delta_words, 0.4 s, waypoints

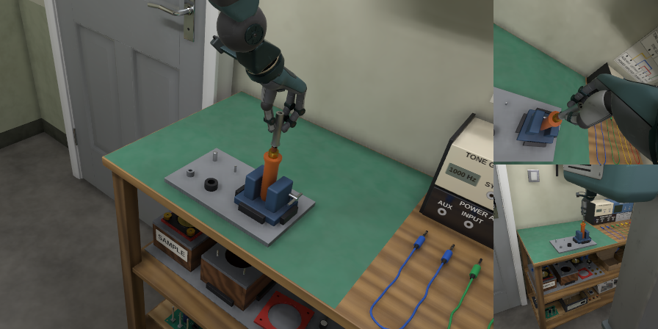R 102 432 747, -1 100 2, 87 0 50, 8, tips 15 33 124, 23 57 125, 6 56 125. Camera 650, 5 58 81, 100 -9 0

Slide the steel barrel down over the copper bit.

R down 17 tipaway 0 close 8t498508498i499496499m500497499
